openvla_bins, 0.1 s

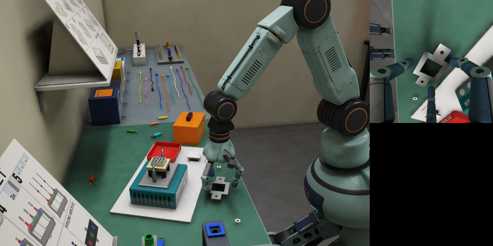R 102 180 1100, 2 91 42, -98 -7 20, 84, tips 0 -49 147, 43 25 146, -43 25 147. Base. Camera 1469, -4 -91 -42

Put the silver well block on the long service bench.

121 114 122 127 131 127 110 128 129 128 128 128 128 128 128 128 128 128 128
